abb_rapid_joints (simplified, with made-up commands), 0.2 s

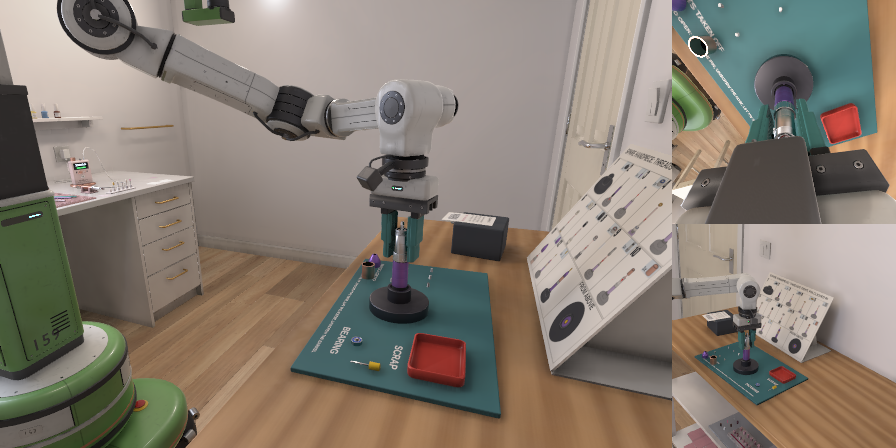R joints -42 63 76 76 -60 -95 -106, 875 7 113, 0 0 -100, 97 -23 0, 31. Torso joints 481. Base. Camera 965 -584 340, -31 90 -29, 95 32 0
MoveAbsJ [-41.9,63.3,76.4,76.3,-60.5,-95.5,-106.1], v10, fine, tool0;
g_MoveTo 30.7;
Set_torso [481.3];
Set_base [0.0,0.0,0.0];

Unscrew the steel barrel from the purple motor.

MoveAbsJ [-42.3,65.8,79.9,76.0,-64.0,-93.0,-77.0], v80, fine, tool0;
